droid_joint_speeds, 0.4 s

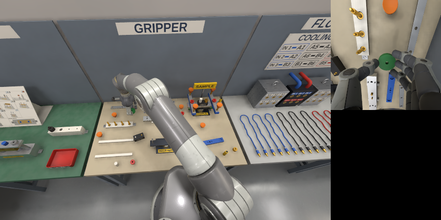R joints -47 63 -1 60 -17 66 14, 552 520 928, 0 0 -100, 97 24 0, 42, tips 0 -31 175, 30 24 177, 0 35 179, -30 24 177. Torso joints 866. Base. Camera 13 170 1726, 59 10 -80, 17 -99 0

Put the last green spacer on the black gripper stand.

[-0.03, -0.70, -0.01, 0.97, 0.07, -0.35, 0.16, 0.82, 0.000, 0.000, 0.000, 0.000, 0.000, 0.000, 0.000, 0.000, 0.000, 0.000, 0.000, 0.000, 0.000, 0.000, 0.000, 0.000]
